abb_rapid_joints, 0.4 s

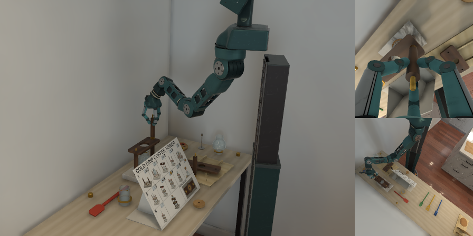R joints 48 36 75 28 -83 137, 476 -360 280, -1 0 -100, -100 2 1, 17, tips 0 -18 150, 13 8 150, -15 9 151. Torso joints 811. Base. Camera 82 1689 1094, 12 -93 -35, -99 -14 3
MoveAbsJ [47.7,36.2,75.0,27.9,-82.7,137.0], vmax, fine, tool0;
g_MoveTo 17.3;
Set_thumb [0.0,-17.9,150.3];
Set_index [13.2,7.6,150.3];
Set_middle [-15.3,8.8,150.5];
Set_torso [810.5];
Set_base [0.0,0.0,0.0];

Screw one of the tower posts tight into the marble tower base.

MoveAbsJ [44.9,33.0,80.8,13.3,-75.8,161.2], vmax, fine, tool0;
g_MoveTo 14.2;
Set_thumb [0.0,7.0,135.8];
Set_index [-17.8,-10.4,125.2];
Set_middle [16.8,-10.2,125.5];
